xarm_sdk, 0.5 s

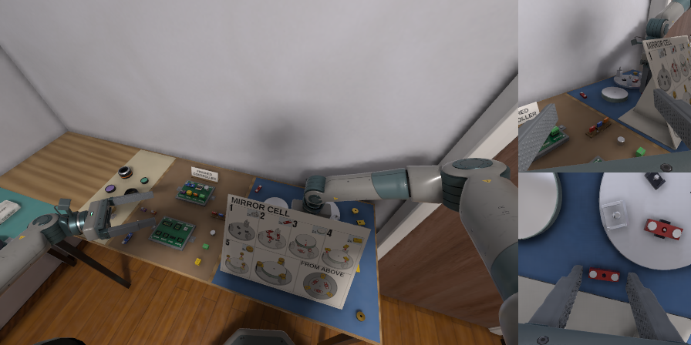R 543 -152 791, 0 -1 -100, -11 -99 1, 58. L 503 379 971, 43 -89 -16, -86 -46 22, 128. Base. Camera 134 6 1569, 67 3 -74, 5 -100 0
right.set_servo_cartesian([542.8, -151.9, 790.7, 179.7, -0.1, -6.3])
right.set_gripper_position(387)
left.set_servo_cartesian([502.9, 378.6, 971.2, 125.9, -74.1, -9.0])
left.set_gripper_position(850)
base.move(0.0, 0.0, 0.0)

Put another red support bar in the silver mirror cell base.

right.set_servo_cartesian([542.8, -152.9, 789.3, 179.7, 0.0, -6.3])
left.set_servo_cartesian([502.9, 378.5, 971.0, 126.2, -74.0, -9.2])
base.move(-0.2, 0.3, 0.0)
